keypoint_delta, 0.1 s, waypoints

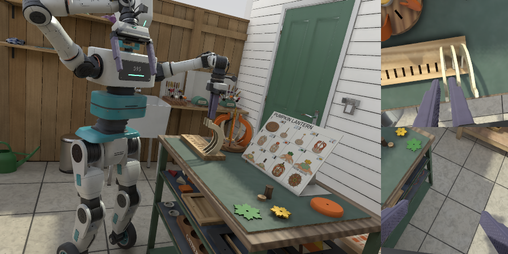R -183 58 976, 33 87 -38, -75 0 -67, 128. L 143 242 1298, 1 100 0, 37 0 -93, 16. Base. Camera 459, 4 24 97, 99 -16 0

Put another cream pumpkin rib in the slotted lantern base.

R502499499496502503496501502 L500506500500500499500500499 B500500500
